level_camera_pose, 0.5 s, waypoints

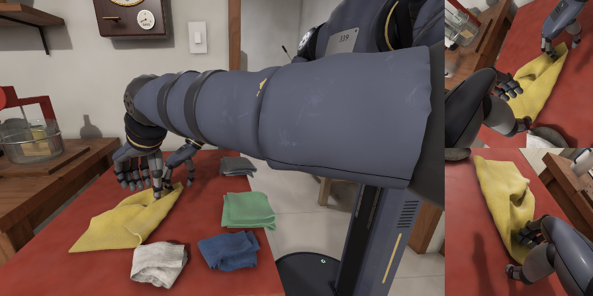R -147 344 583, -4 100 -1, -87 -4 -49, 44, tips 15 17 124, 21 77 125, 4 76 125, -13 77 122, -28 79 109. L -162 231 385, 1 100 0, 69 -1 -73, 43, tips 15 -18 124, 21 -76 125, 4 -76 125, -13 -77 122, -28 -79 109. Base. Camera 1161, -1 35 94, 100 3 0
R463586396496600499413496451044t500500500i500500500m500500500r500500500l500500500 L459558346501600500569499427043t500500500i500500500m500500500r500500500l500500500 B500500500

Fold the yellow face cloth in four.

R463587395497600499413497451028t501515497i500493499m500497499r500495500l500494500 L459558346501600500569499428043
